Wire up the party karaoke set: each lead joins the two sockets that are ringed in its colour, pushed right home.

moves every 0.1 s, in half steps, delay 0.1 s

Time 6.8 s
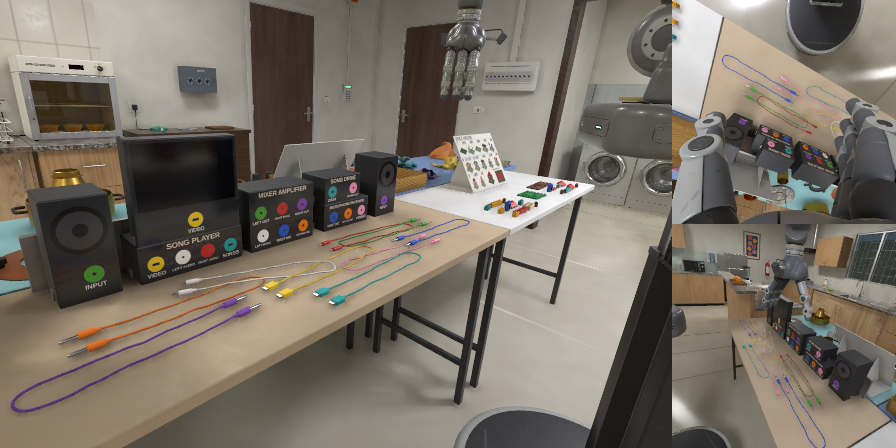C519 R586497530500600500464500407152t500408676i530590678m500590678r470590678e630382453

hold
Ri500503499r500503499
Ri500513494r500513494
Ri500520490r500520490
Ri500527483r500527483
Ri500521485r500521485
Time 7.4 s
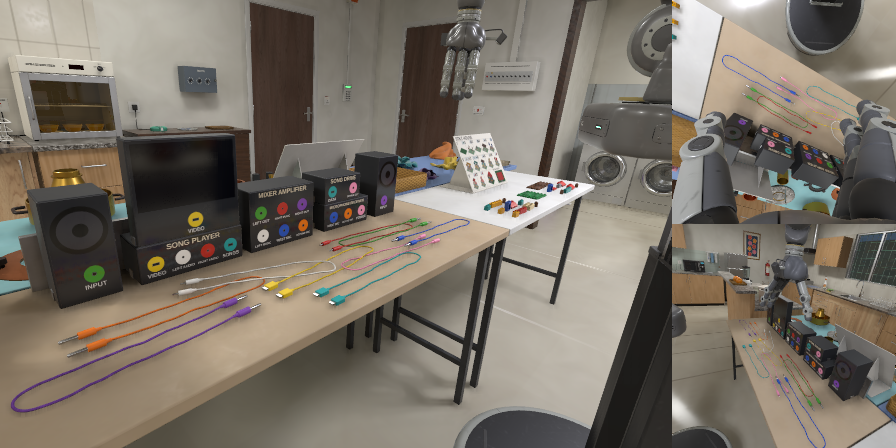C519 R586497530500600500464500407152t500408676i530606671m500590678r470606671e630382453

Ri500514489r500514489
Ri500507494r500507494
hold
Rt500501500m500499500
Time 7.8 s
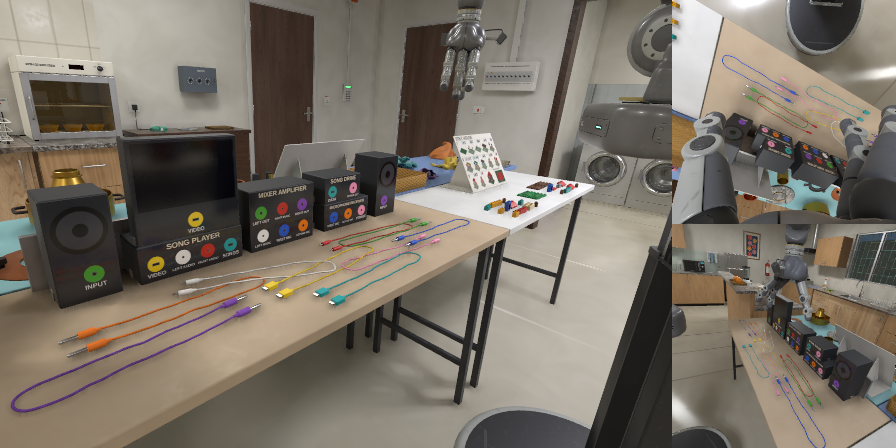C519 R586497530500600500464500407152t500407676i530624657m500590678r470624657e630382453

R500504500t500509500m500491500
R500512500t500512500m500488500
R500512500t500511499m500489499
R500506500t500509499m500490499
Rt500507500m500489500
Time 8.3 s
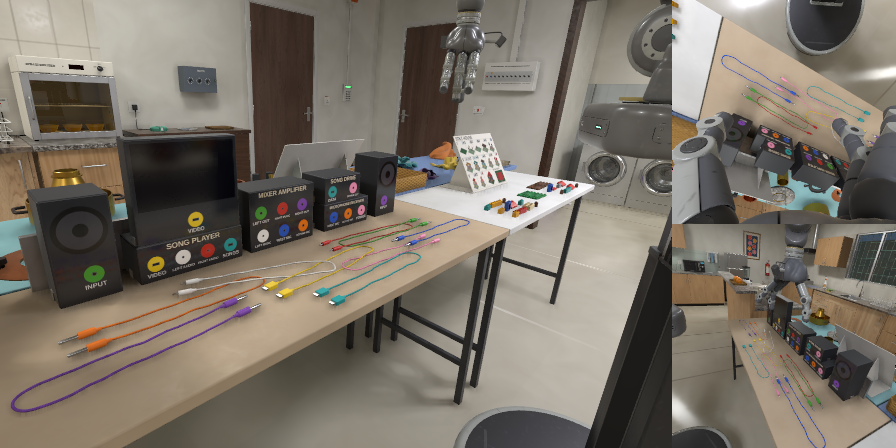C519 R586499530500600500464500407136t500419676i530625657m500578678r470625657e630383454

Rt500507500m500488500
Rt500507500m500488500
Rt500507500m500488500
Rt500508500m500488500
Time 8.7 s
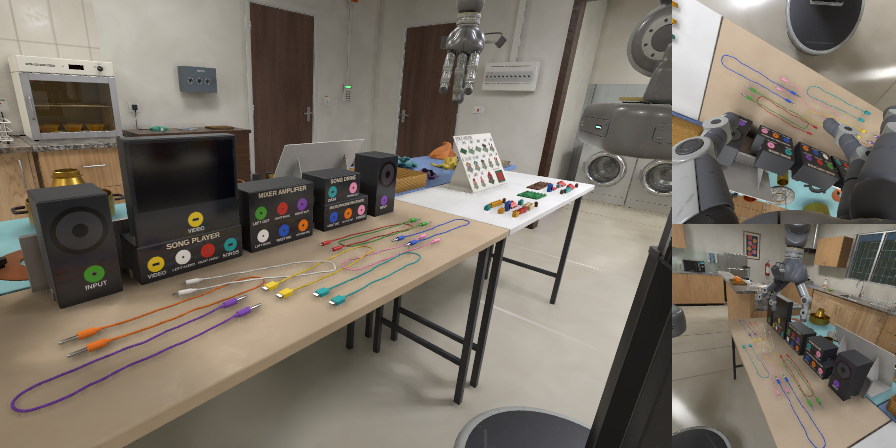C519 R586499530500600500464500407113t500427676i530625657m500564678r470625657e629383454

Rt500508499m500488500
Rt500509500m500488497 B500500506
Rt500509500m500488491 B500500517
Rt500510500m500487485 B500500530
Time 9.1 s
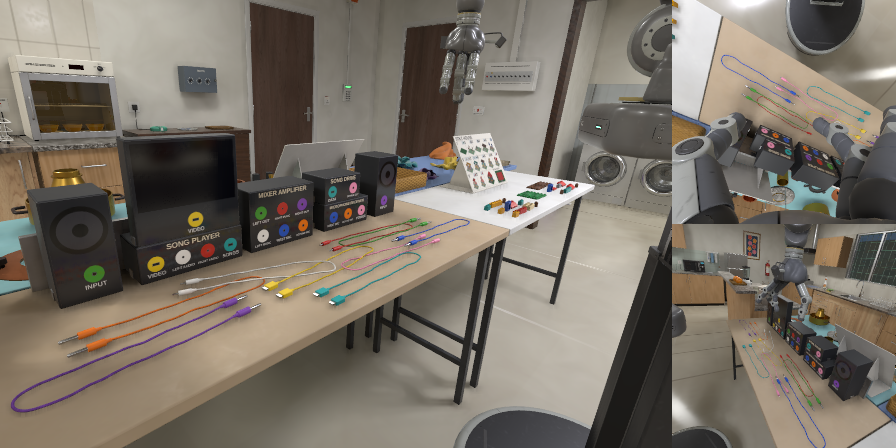C519 R586499529500600500465500406090t500436676i530625657m500549677r470625657e629383454

R498500498t500510500m500488486 B500500542
R498500498t500510500m500489491 B500500553
R498500498t500510495m500490496 B500500561
Rt500512490m500494499 B500500568
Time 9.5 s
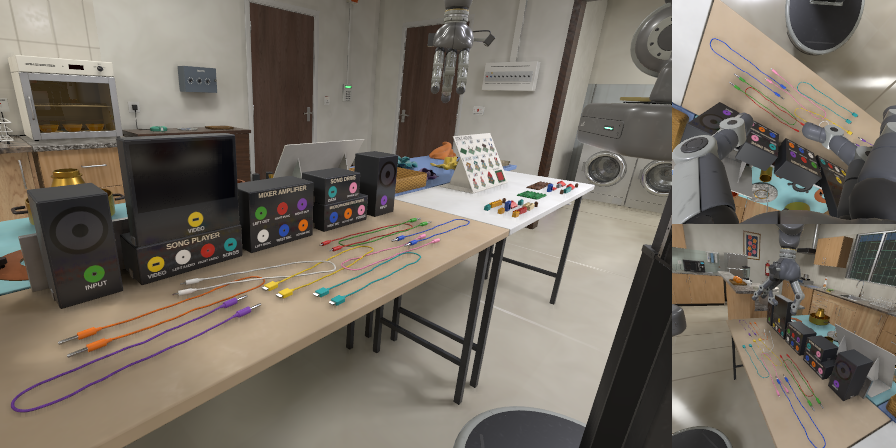C519 R573499519500600500477500403062t500447676i530625657m500532661r470625657e626383450

Rt500511486m500495500 B500500572
R500500498t500513486m500497500 B500500574
Rt500510491 B500500573
Rt500508496 B500500571
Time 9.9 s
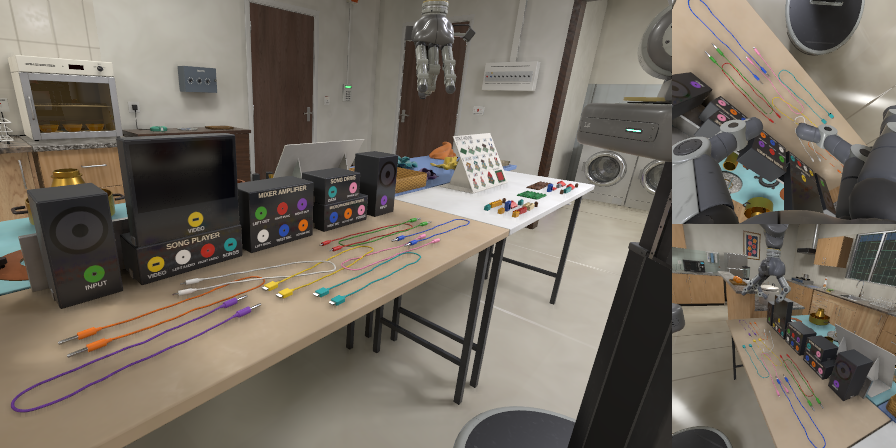C519 R554499497500600500498500400039t500463662i530625657m500525660r470625657e621383441

Rt500506499 B500500566
Rt500505500 B500500558
Rt500504500m500499499 B500500549
Rt500505499i500497503m500494498r500497503 B500500539
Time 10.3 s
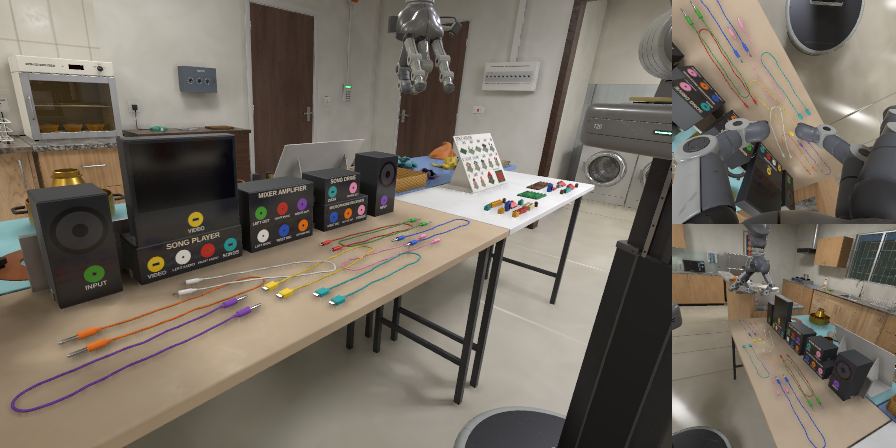C519 R542499476500600500517500401030t500470658i530625657m500524660r470625657e618383433

R500498502t500500499i500500501m500498500r500500501 B500500527
Rt500503499i500496503m500494498r500496503 B500500514
R502500504t500500501i500501499m500503501r500501499 B503500504
Ri500503497r500503497 B511500500
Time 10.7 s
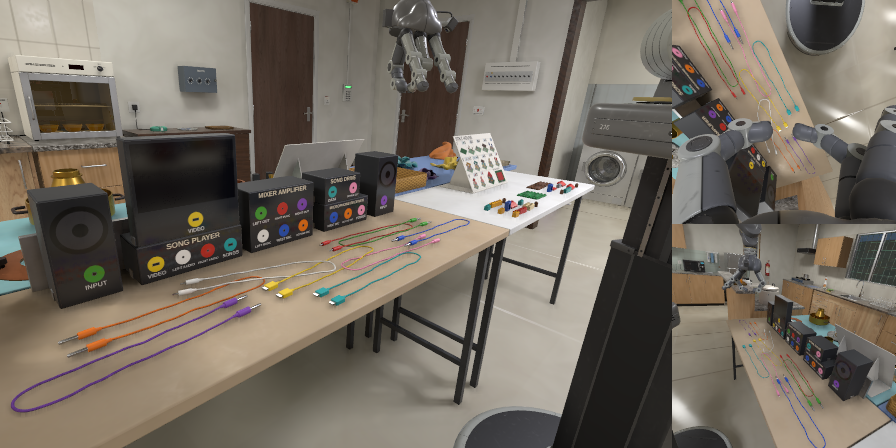C519 R537499463500600500527500404023t500474657i530623659m500520659r470623659e617383429

Ri500505496r500505496 B522500499
Ri500505496r500505496 B533500499
Ri500502498r500502498 B543500499
B552500499
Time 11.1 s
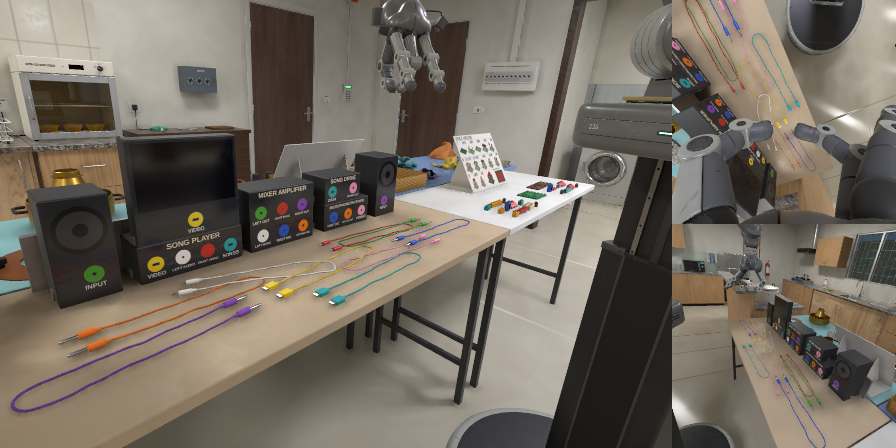C519 R531499461500600500527500404026t500474658i530623658m500523660r470623658e609383426

Ri500501499r500501499 B558500499
Ri500503497r500503497 B562500500
B563500500
B563500500
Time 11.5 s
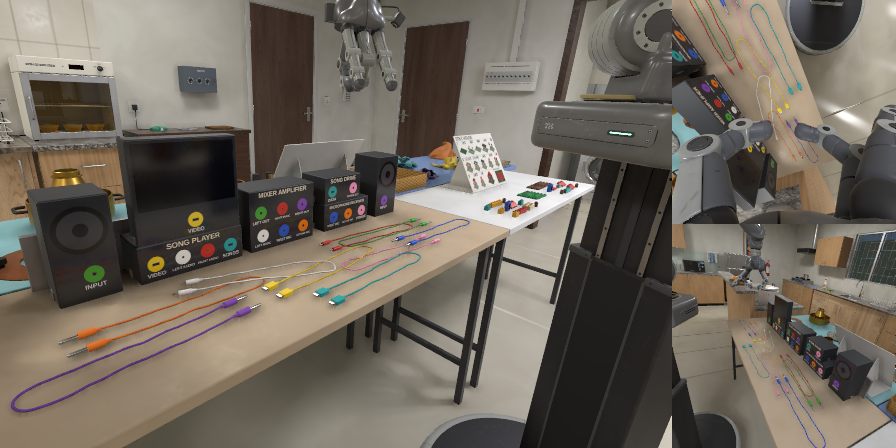C519 R505499454500600500527500404026t500474658i530622659m500523660r470622659e585383420

B560500499
B555500499
B548500500
B540500500
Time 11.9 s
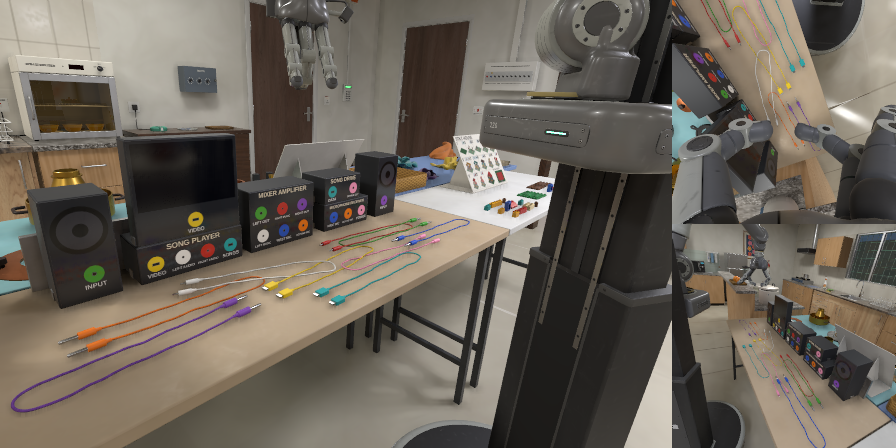C519 R479499447500600500527500404026t500474658i530622659m500523660r470622659e559383412

B530500500
B519500500
B507500499
R504498502 B501500494
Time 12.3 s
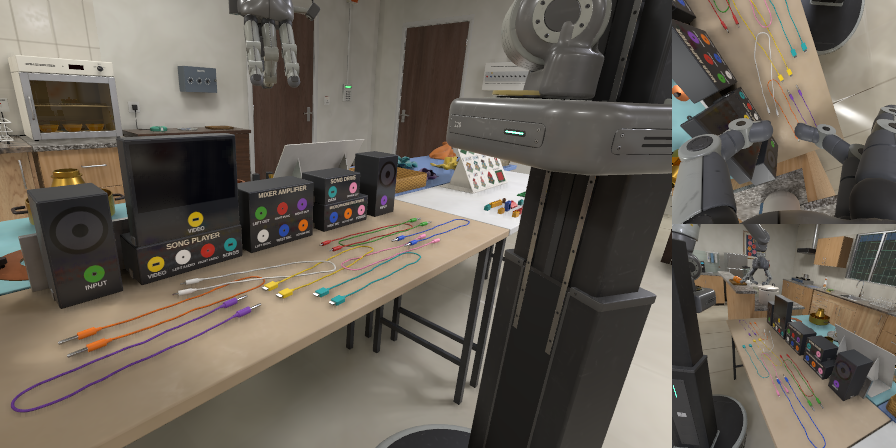C519 R465499443500600500527500404026t500474658i530622659m500523660r470622659e545383409

B499500485
B500500473
R498502502 B500500462
B500500453
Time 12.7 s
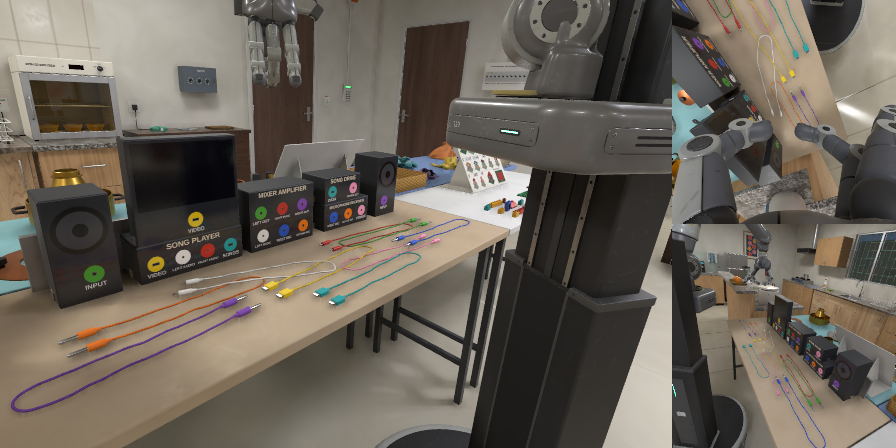C519 R467499449500600500523500403026t500474658i530622659m500523660r470622659e546383411

B500500445
B500500438
B500500432
R500500502 B500500427
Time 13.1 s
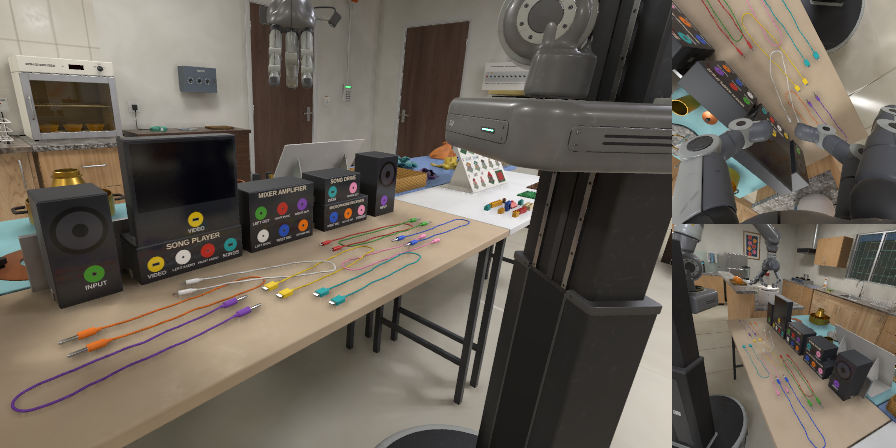C519 R477499469500600500506500400026t500474658i530622659m500523660r470622659e547383418

B500500424
B500500424
B500500424
B500500426
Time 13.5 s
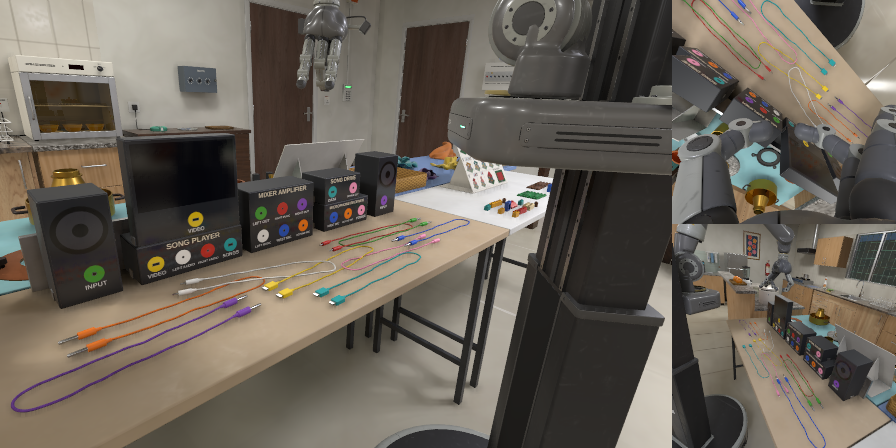C519 R492499490500600500486500401026t500474658i530622659m500523660r470622659e552383427

B500500430
B500500435
B500500441
B500500450
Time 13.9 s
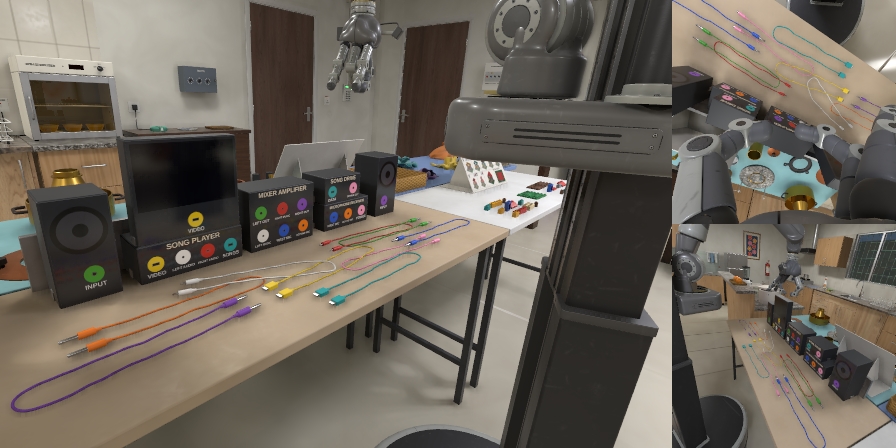C519 R514499510500600500464500407026t500474658i530622659m500523660r470622659e558383435

B500500459
R498500498 B500500469
B500500479
B500500490
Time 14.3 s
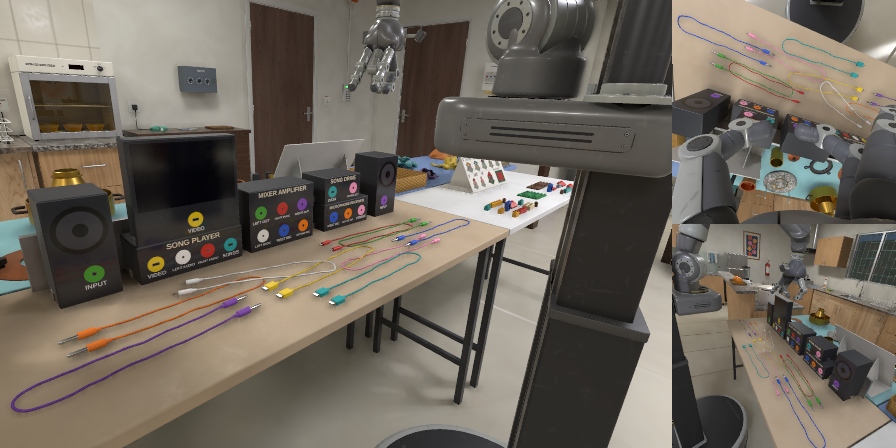C519 R532499520500600500450500413026t500474658i530622659m500523660r470622659e563383439

R498498498
hold
hold
hold
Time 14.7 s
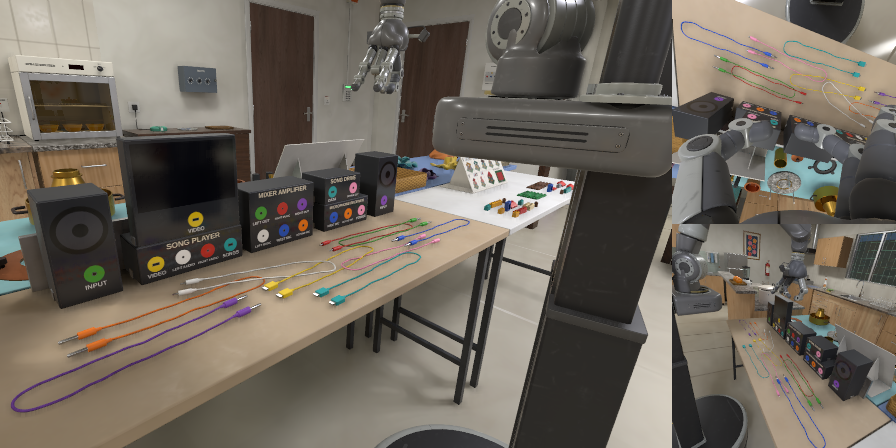C519 R534499521500600500449500414026t500474658i530622659m500523660r470622659e563383439

hold
R500506500e500506500
R500520500e500520500
R500536500e500534500
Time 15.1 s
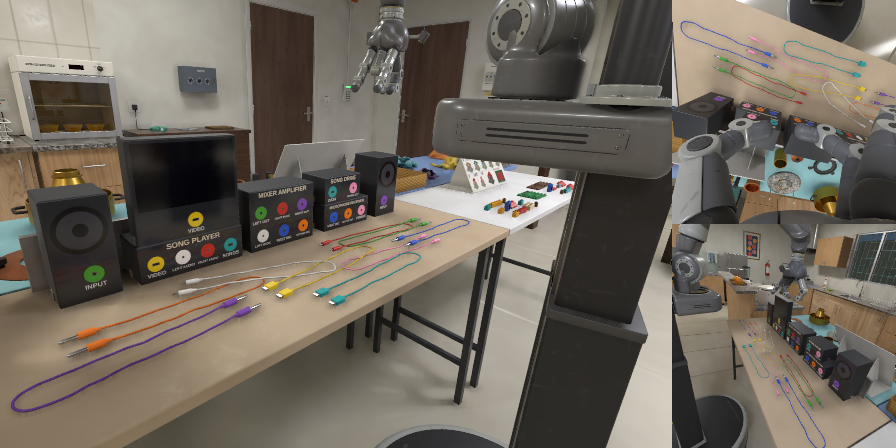C519 R533500521500600500449500414026t500474658i530622659m500523660r470622659e563383439

R500548500e498542502
R500550500e498542504
R500544500e500540502
R500538500e500540498
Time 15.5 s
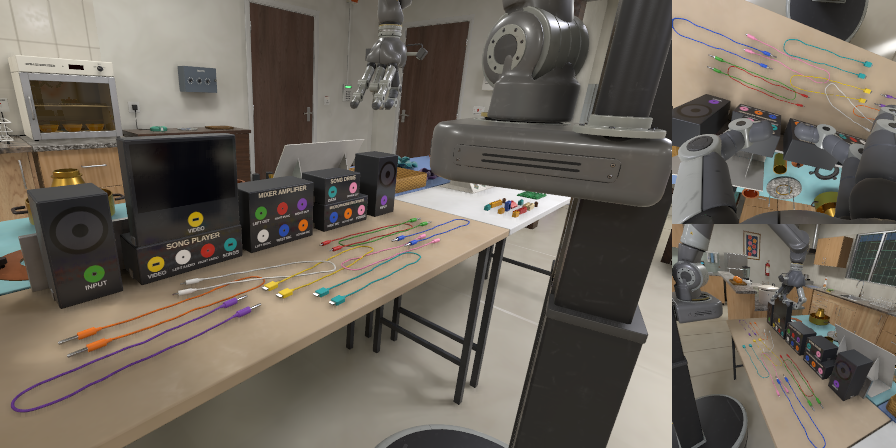C519 R533510521500600500449500414026t500474658i530622659m500523660r470622659e563392440

R500536498e502540496
R500526498e504538494
R502512500
hold
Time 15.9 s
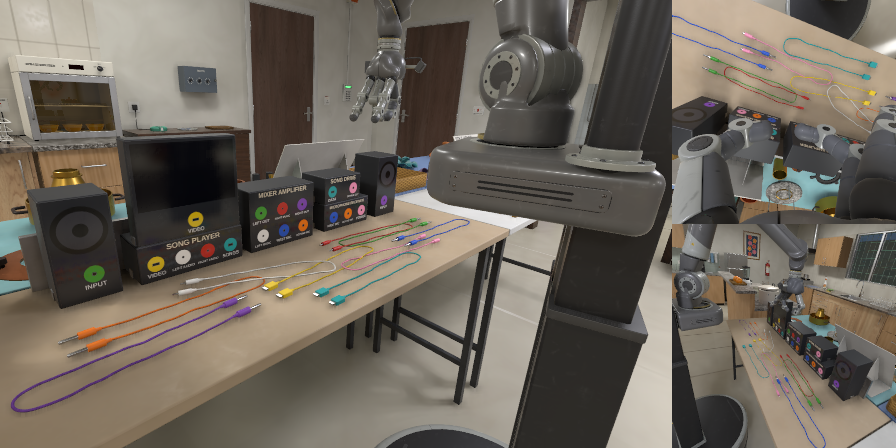C519 R533517520500600500449500414026t500474658i530622659m500523660r470622659e563401439

hold
hold
hold
R496494492t500504500i500502498m500496500r500502498
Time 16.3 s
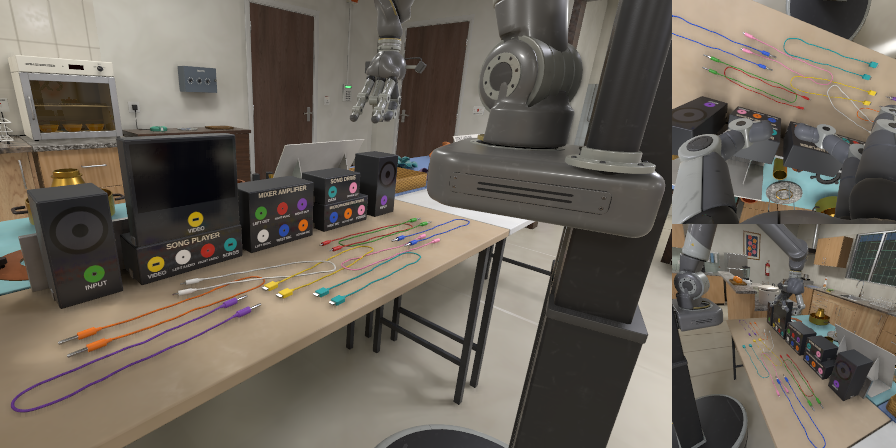C519 R534517521500600500449500414026t500474658i530622659m500523660r470622659e563401439

R491494480t500505500m500495500
R484520461500496502500t500501500m500499500
R479552445500492504500t500505498i500501499m500493497r500501499
R477572441502490506500t500502500i500503497m500499500r500503497
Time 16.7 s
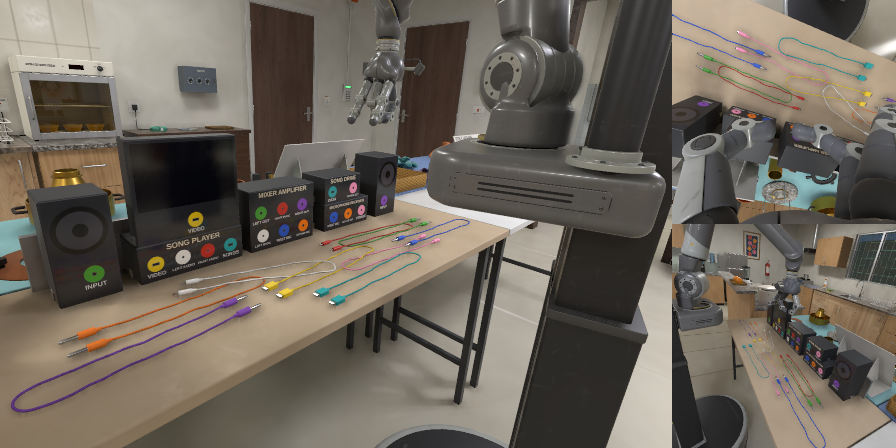C519 R531520514499600500450500413020t500477658i530621660m500520660r470621660e564400436

R477578443502490508500t500503498i500502498m500493497r500502498
R479580443502490508500t500500501i500504496m500501502r500504496
R479582445500490506500i500505496r500505496
R479584447500490506500m500503502
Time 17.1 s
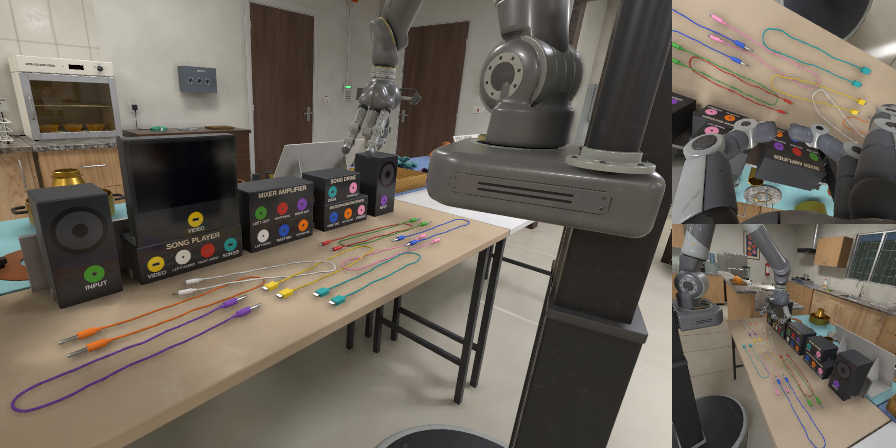C519 R526538502494600502457499410013t500480657i530620661m500516659r470620661e562400436

R479584449502488508500
R479584449500488508500
R481586451500490508500
R481588453500490508500
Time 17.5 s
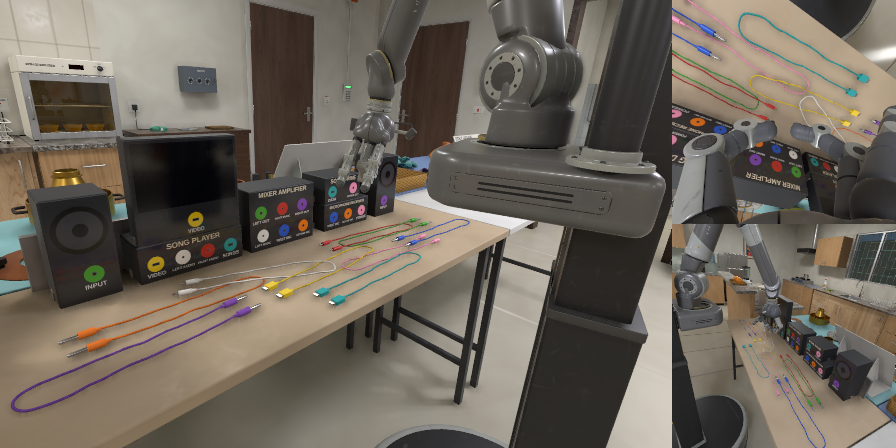C519 R521554491490599501464498407016t500479658i530625657m500518660r470625657e557404444

R483588453500488508500
R483588455500488508500
R482588459501490510500
R482590461501490510500
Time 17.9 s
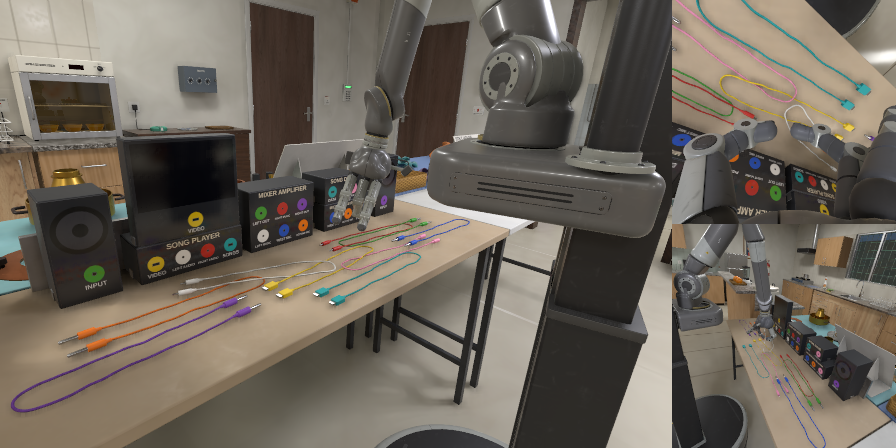C519 R517577480484599501473496404016t500479658i530625657m500518660r470625657e552413459

R486588465500490508500
R488576473500492506500
R493558484500494504500
R498536492e504542538
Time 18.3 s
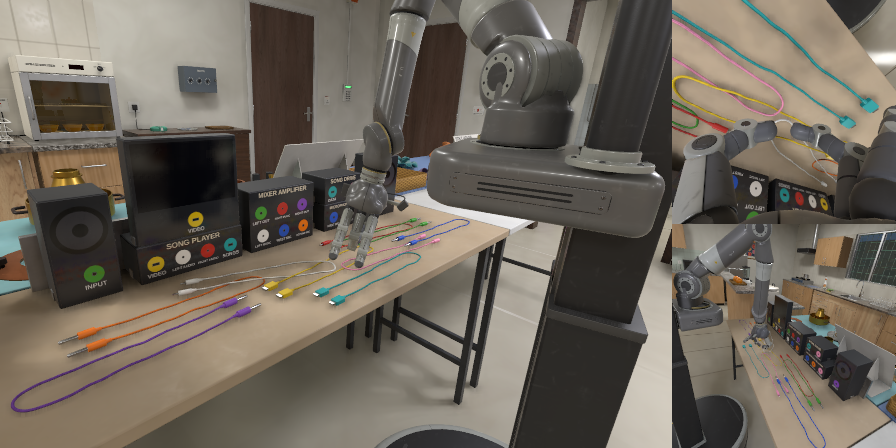C519 R514595473480598499480495402016t500479658i530625657m500518660r470625657e548429478

R500520498e507524522
R500508500e502510508
Re502502502
hold
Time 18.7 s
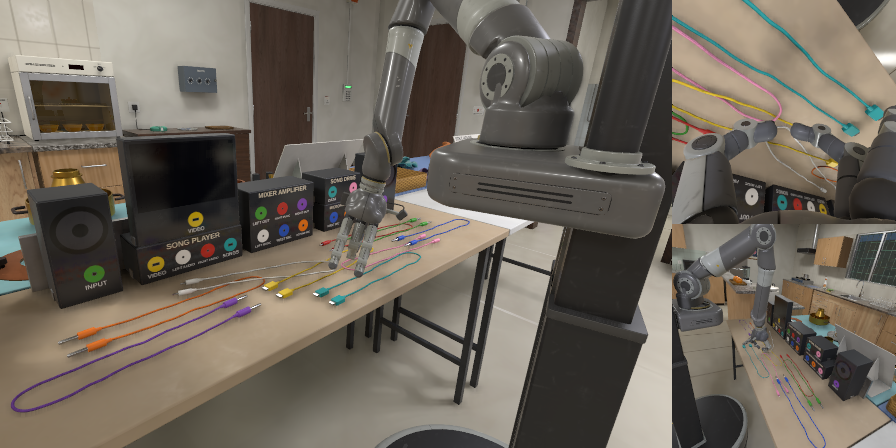C519 R513599472479598499481495402016t500479658i530625657m500518660r470625657e548435483

hold
hold
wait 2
R500504502500494500500
R500508502500486502500
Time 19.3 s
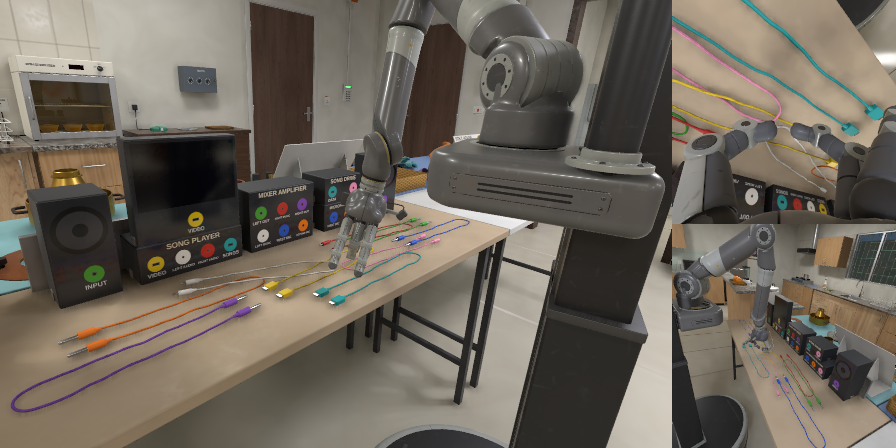C519 R513599472479598499481495402016t500479658i530625657m500518660r470625657e549435484

R500512504500478502500e496512508
R502518506500472500500e488514507
R500530504500476500500e485528515
R500542502498482500500e483540521
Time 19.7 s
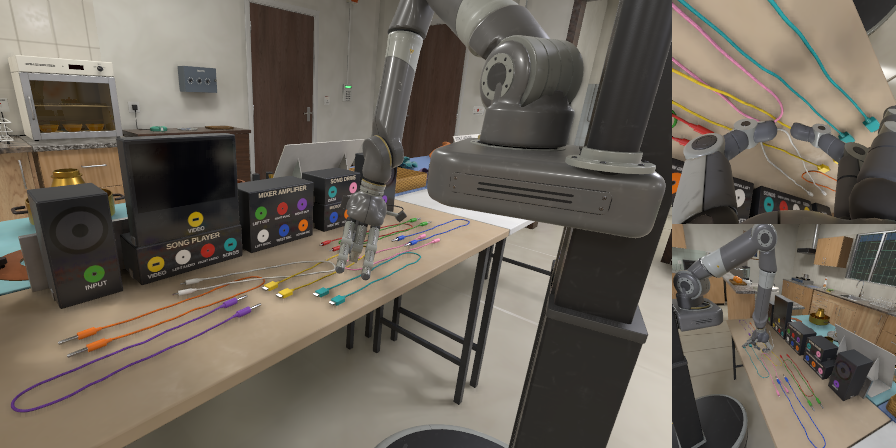C519 R514602473479598496497495400016t500479658i530625657m500518660r470625657e548438485

R500542502500490500500e483540519
R500534500
R500522500
R502516498
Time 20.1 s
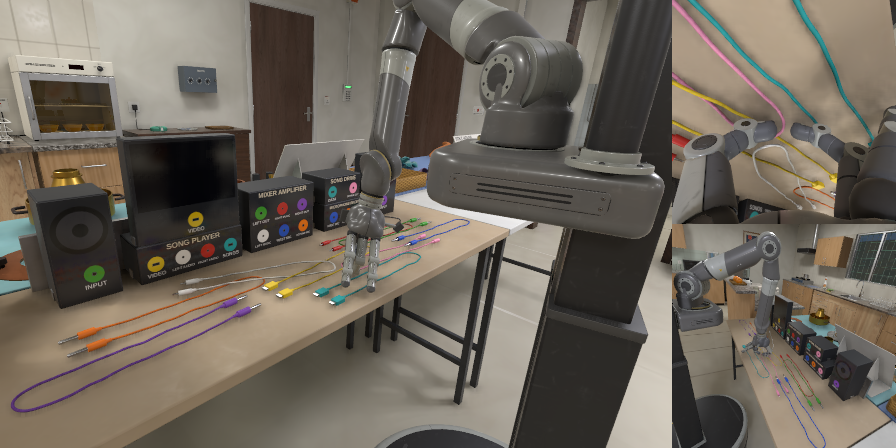C519 R513610474479598494506495400015t500480657i530625657m500518660r470625657e545446489

R502514498t500499501m500495500
Rm500496501
Rm500496501
Rm500497501
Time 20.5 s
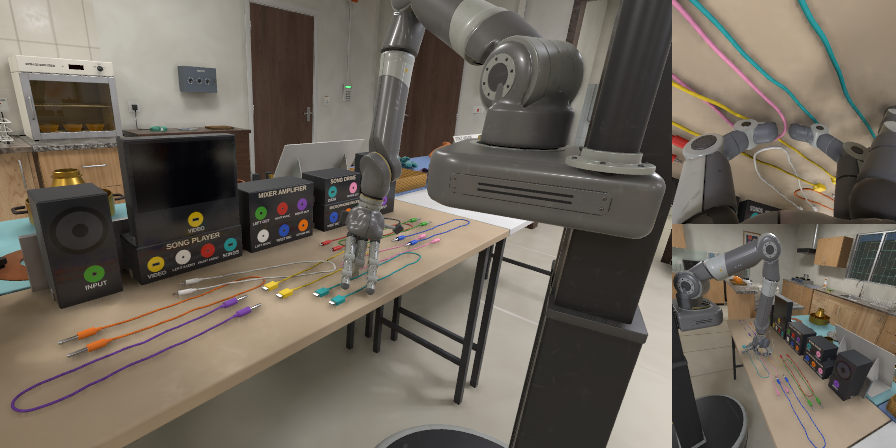C519 R513611474479598495506496400011t500481655i530625657m500515659r470625657e544447489

Rm500497501
Rt500498503m500497502
Rm500497502
Rm500497502
Rm500497501
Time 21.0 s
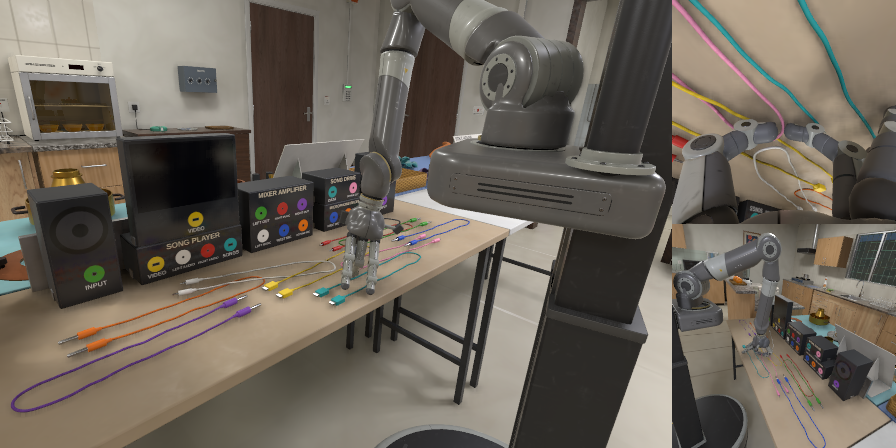C519 R513611474479598495506496400006t500480655i530625657m500509659r470625657e544447489

R502512498m500497501
Rm500497501
Rm500497502
Rt500499502m500500501
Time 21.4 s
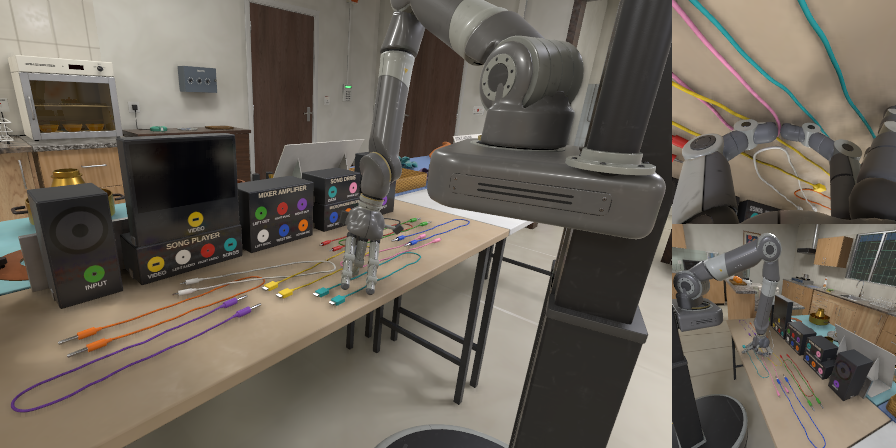C519 R513611474479598495506496400001t500480655i530625657m500505658r470625657e543447489

Rt500507498i500497503m500490494r500497503
Rt500516494i500493506m500479485r500493506
Rt500521490m500472477r500493506
Ri500492507r500492506
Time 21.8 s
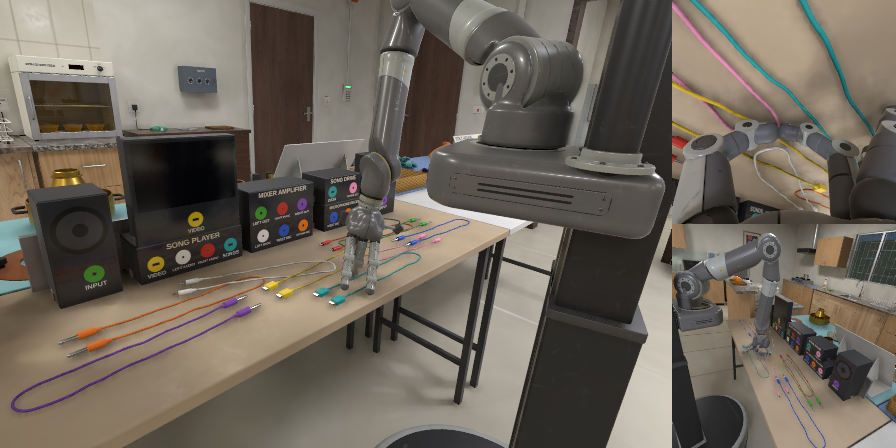C519 R513611474479598495505496400000t500483655i530624658m500503658r470621661e544447489

Rt500520490m500471477r500492506
Ri500492506m500471476r500492506
Rt500520489i500490508r500492505
Rt500521489i500491507m500470475r500492505
